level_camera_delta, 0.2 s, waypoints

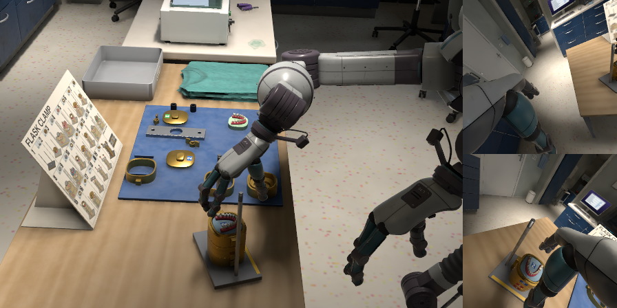R 45 844 1103, 0 100 -1, -91 0 -41, 119, tips 21 -13 152, 33 125 155, 9 128 154. L 302 697 757, -1 100 0, 91 1 41, 119, tips 22 14 152, 30 -130 154, 6 -130 154. Base. Camera 1019, 2 54 84, 100 -4 0

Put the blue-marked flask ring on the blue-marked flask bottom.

R500500500t501500500i500505498m500503500 B500500500
